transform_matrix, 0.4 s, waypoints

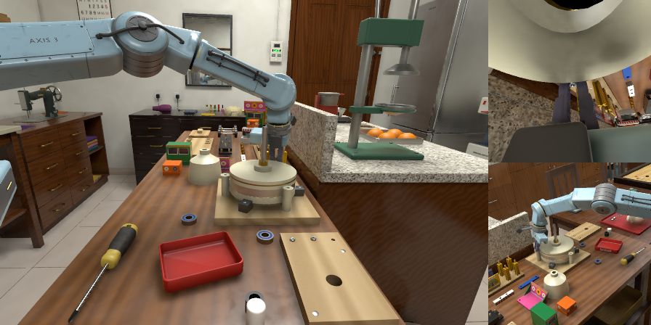R 802 -37 95, 21 17 -96, -62 79 0, 10. Base. Camera 323 -576 312, 53 79 -31, 84 -55 2
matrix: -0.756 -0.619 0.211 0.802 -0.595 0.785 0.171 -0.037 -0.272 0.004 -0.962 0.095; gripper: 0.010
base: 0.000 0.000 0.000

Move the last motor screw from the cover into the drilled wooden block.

matrix: -0.814 -0.535 0.228 0.780 -0.514 0.845 0.148 -0.108 -0.272 0.003 -0.962 0.162; gripper: 0.008
